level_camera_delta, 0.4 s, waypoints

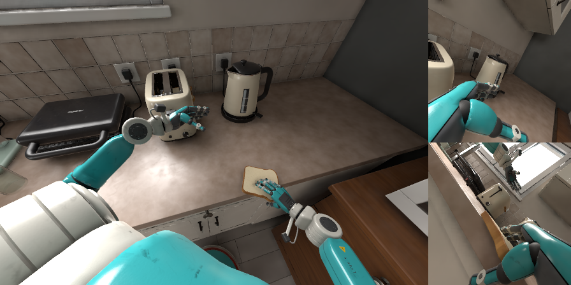R 160 462 172, -42 76 50, -48 -65 59, 63, tips 12 -8 81, 14 70 82, 3 70 82, -8 70 80, -18 68 68. L -25 249 294, 97 21 -10, -10 0 -99, 63, tips 10 8 81, 14 -69 82, 3 -70 83, -8 -70 80, -19 -69 68. Camera 454, 0 76 65, 100 0 0

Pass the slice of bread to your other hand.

R509500498502489502500t498500500i500499500m500500500r500500500l500501500 L500500500i500500500m500500500
